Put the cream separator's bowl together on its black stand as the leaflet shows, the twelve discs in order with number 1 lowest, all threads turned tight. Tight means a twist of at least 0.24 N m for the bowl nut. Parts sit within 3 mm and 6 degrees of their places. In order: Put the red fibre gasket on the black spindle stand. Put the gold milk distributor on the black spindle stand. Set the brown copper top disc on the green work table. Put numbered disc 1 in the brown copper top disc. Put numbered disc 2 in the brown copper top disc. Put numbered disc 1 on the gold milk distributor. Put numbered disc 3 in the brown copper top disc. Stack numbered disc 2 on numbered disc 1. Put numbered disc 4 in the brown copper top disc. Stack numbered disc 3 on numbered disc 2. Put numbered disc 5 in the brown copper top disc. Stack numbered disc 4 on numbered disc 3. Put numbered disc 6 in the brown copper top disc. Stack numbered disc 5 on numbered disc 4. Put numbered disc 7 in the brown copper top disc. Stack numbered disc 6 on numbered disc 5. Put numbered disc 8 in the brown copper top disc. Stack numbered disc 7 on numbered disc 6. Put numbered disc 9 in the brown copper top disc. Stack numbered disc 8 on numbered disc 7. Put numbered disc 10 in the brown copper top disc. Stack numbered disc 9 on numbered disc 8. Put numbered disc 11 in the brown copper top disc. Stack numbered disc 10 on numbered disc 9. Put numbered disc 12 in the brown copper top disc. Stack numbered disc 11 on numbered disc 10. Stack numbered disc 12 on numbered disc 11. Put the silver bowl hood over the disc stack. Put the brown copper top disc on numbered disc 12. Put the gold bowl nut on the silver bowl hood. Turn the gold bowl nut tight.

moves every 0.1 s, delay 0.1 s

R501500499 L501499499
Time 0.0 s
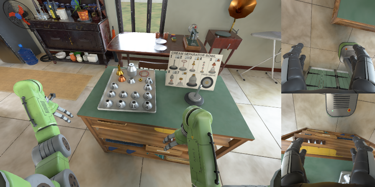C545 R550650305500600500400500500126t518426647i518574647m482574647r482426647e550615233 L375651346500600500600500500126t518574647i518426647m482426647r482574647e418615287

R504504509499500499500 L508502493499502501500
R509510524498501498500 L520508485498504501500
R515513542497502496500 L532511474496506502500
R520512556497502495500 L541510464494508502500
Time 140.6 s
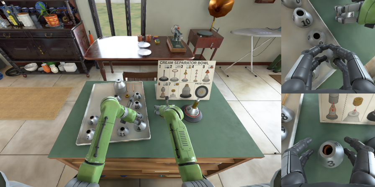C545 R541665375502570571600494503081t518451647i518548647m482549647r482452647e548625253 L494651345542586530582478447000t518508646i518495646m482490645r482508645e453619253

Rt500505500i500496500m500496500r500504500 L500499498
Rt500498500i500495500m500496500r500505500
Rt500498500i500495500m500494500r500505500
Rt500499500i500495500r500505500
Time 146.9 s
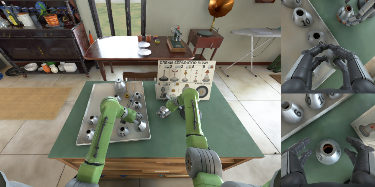C545 R539664372458585531552494585087t518449647i518552647m482551647r482449647e554616276 L494651344542586530582479447000t518508646i518495646m482490645r482508645e453619253

Rt500504500i500496500m500495500r500505500
Rt500505500i500496500m500495500r500505500
Rt500497500i500499500m500498500r500502500
Rt500495500i500497500m500496500r500504500
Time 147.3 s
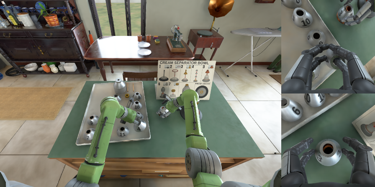C545 R539665372458585531552494585078t518452647i518546647m482547647r482453647e554616276 L494651344542586530582479447000t518508646i518495646m482490645r482508645e453619253

hold
hold
Rm500496500
Ri500499500
hold
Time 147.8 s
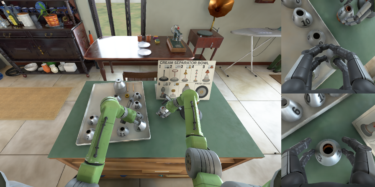C545 R539665372458585531552494585080t518448647i518544647m482546646r482454647e554616276 L494651344542586530582479447000t518508646i518495646m482490645r482508645e453619253

hold
hold
Li500503499
hold
hold
hold
hold
hold
hold
hold
hold
hold
hold
hold
Li500504498
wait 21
Li500503499
hold
hold
hold
hold
hold
hold
hold
hold
hold
hold
hold
Li500504498
hold
hold
hold
hold
hold
R500489499
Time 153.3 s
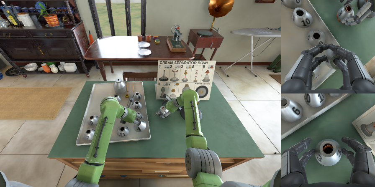C545 R539665372458585531552494585079t518448647i518544647m482546646r482454647e554616276 L494651344542586530582479447000t518508646i518495646m482490645r482508645e453619253

R500478499500501500500
R499467499501503500500
R499463498501506501500
R499462498502511502500
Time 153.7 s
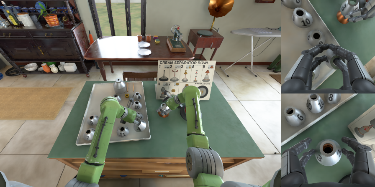C545 R539651372460584535557493582079t518448647i518544647m482546646r482454647e554613275 L494651344542586530582478447000t518508646i518495646m482490645r482508645e453619253

R499464498503515503500e497499488 L501499500e500499501
R499465498504517504500 L507499504500501501500
R500466498504518504500 L515498510500502503500
R501467499504518504500 L526497518500502505500
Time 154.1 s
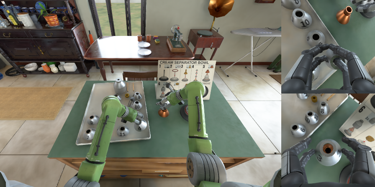C545 R539638372465581547574492567079t518448647i518544647m482546646r482454647e553611270 L497650347541586529582480446000t518508646i518495646m482490645r482508645e454617256

R504469498504518504500 L535497524499503506500
R509471498504518504500 L541495528499504507500
R514474498504518504500 L543495529499504508500
R525478498503517506500e500497494 L544495529500504508500e532487544
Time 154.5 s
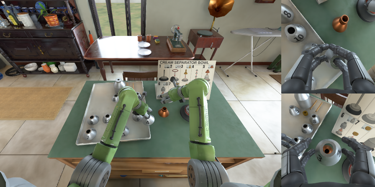C545 R543626372475576560589494545079t518448647i518544647m482546646r482454647e552610264 L513649357533591525580487442000t518508646i518495646m482490645r482508645e463612273

R536482497502516508500 L544495529500504508500e534485542
R547488496502515509500 L544495529500504508500i500503499
R553495496502514509500 L543496529500503508500
R556499497501513508500 L538496525500503507500
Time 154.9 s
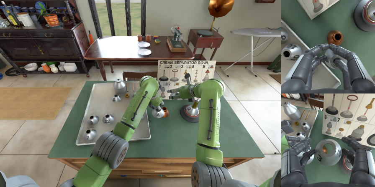C545 R561621371479571567597504525079t518448647i518544647m482546646r482454647e555610262 L530648369523595522578495438000t518508646i518495646m482490645r482508645e478603290

R556500497501513508500 L532497521500503506500
R554500497502513508500 L521503514
R549503496502513507500 L512510508501501501500
R535515496501509505500 L503515503
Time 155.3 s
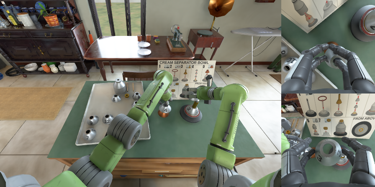C545 R583622370483568572598516508079t518448647i518544647m482546646r482454647e560609262 L540650376518596521576500435000t518508646i518495646m482490645r482508645e486596298

R520529497500505502500 L500515500
R508534498 L498510499
R502530499
R500525499
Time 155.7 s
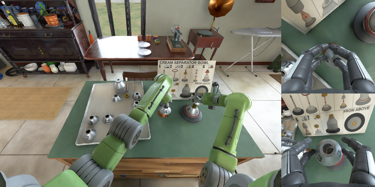C545 R589634370485567572598518504079t518448647i518544647m482546646r482454647e560614261 L541654377518596521576500435000t518508646i518495646m482490645r482508645e487597298

R500521498 L499499499
R499512498 Li500504498
hold
hold
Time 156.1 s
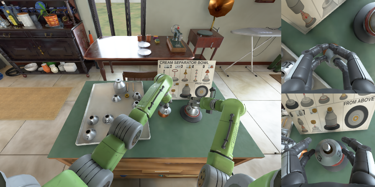C545 R590640370485567572598518503079t518448647i518544647m482546646r482454647e560616260 L541654377518596521576500435000t518508646i518495646m482490645r482508645e487597298

hold
hold
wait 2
Re503525506 L498498498
R498498499
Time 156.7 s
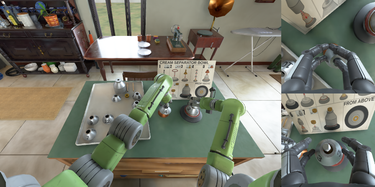C545 R590640370485567572598518503079t518448647i518544647m482546646r482454647e560616260 L541654376518596521576500435000t518508646i518495646m482490645r482508645e487597298

Re503525506
Re503525506
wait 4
R499499498
hold
hold
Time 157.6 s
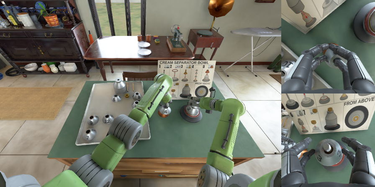C545 R589640370485567572598518503079t518448647i518544647m482546646r482454647e560616260 L541654376518596521576500435000t518508646i518495646m482490645r482508645e487598298

hold
hold
hold
Li500503499
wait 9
R500500499 L499500499
R501502500499500500500 L499502499t500500499i500500499m500499500r500501500
R500503500e503506505 Lt500508500i500491500m500493501r500508501e501499501
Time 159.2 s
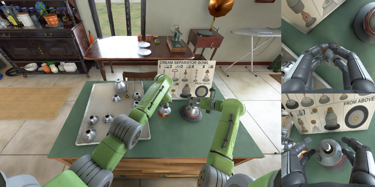C545 R590641370485568572598518503079t518448647i518544647m482546646r482454647e560616260 L541655377518596521576500435000t518508646i518495646m482490645r482509645e487598298

R499502499 L499501499t500515501i500482501m500488502r500513502
R497502499 Lt500514501i500482501m500489501r500513501
R497500499 L499498499500500500500m500493501r500510501
R496501498 Li500495500r500505500
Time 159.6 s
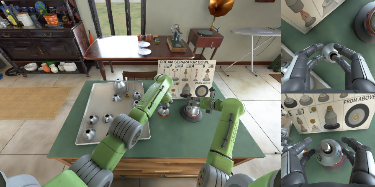C545 R589641370485568572598518503079t518448647i518544647m482546646r482454647e560617260 L541654377518596521576500435030t518523647i518478647m482479646r482522647e487596298

R497501498 L499498498r500501500
R498503499 L501492494
R499504499 L503484490t500499500
R499506499500500495500 L503478490i500501500
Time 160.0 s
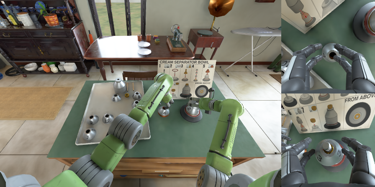C545 R589642370485568572598518503079t518448647i518544647m482546646r482454647e560617260 L541651375518596521576500435032t518524647i518476647m482478647r482523647e487596297

R500509498501500491500 L502479492
R500512498501500488500 L501485495
R500514499501500488500
R499517500500500492500
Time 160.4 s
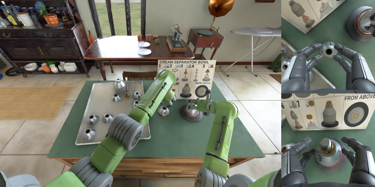C545 R590647370495569572600503504079t518448647i518544647m482546646r482454647e557620258 L542645373518596521576500435030t518523647i518477647m482478647r482523647e487594296

R500518499
R500514499
R499509499
R499504499
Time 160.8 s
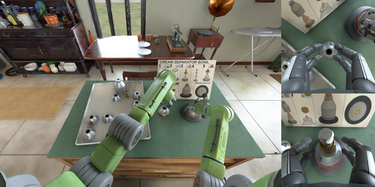C545 R590654370497569572600501503079t518448647i518544647m482546646r482454647e557622257 L542645373518596521576500435030t518523647i518477647m482478647r482523647e487593296

R499502498
hold
hold
hold
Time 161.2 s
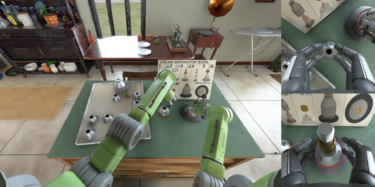C545 R590655370497569572600501503079t518448647i518544647m482546646r482454647e557622257 L542645373518596521576500435030t518523647i518477647m482478647r482523647e487593296

hold
hold
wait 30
Rt500499500i500501500m500498500r500502500 L489500502500498499500
Rt500496500i500507500m500504500r500496500 L478501506501496498500
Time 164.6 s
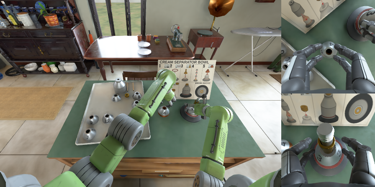C545 R590655370497569572600501503080t518448647i518544647m482546646r482453647e556622257 L540645374518596522577499437030t518523647i518477647m482478647r482523647e486594296

Rt500493500i500514500m500511500r500489500 L464502511502494497500
R498497499t500493500i500515500m500513500r500488500 L454503514502492496500
R498489499 L448503516502491495500
R499478499 L446503516502490495500
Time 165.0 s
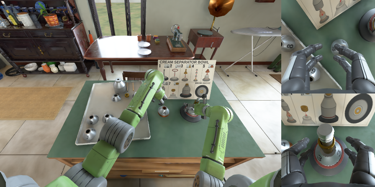C545 R590653370497569572600501503102t518441647i518559647m482558647r482442647e557622257 L524647380521594526583497444030t518523647i518477647m482478647r482523647e477599295

R499464499r500498500 L446503517502490496500
R499452499 L446503517502490496500
R496446499 L447504517502491495500
R491446500 L446504517502490495500
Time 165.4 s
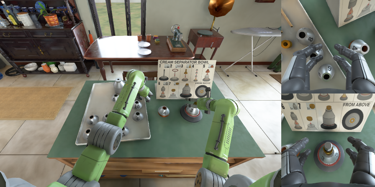C545 R590636370497569572600501503104t518440647i518560647m482560647r482440647e558616259 L503648387524592531589492456030t518523647i518477647m482478647r482523647e466603294

R477455501 L446504517502490496500
R462465501 L446503517502490496500
R450479501 L446503517502490496500
R445488502499500500500 L446503517502490495500
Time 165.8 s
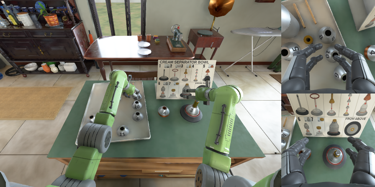C545 R576621371497569572600501503104t518440647i518560647m482560647r482440647e555611260 L481650395525590537594487469030t518523647i518477647m482478647r482523647e457604296

R444494502 L446503517502490495500
R444495503499499500500 L447504517502490496500
R445500502 L449504516503490496500
R448507502499499500500 L454504514503490496500
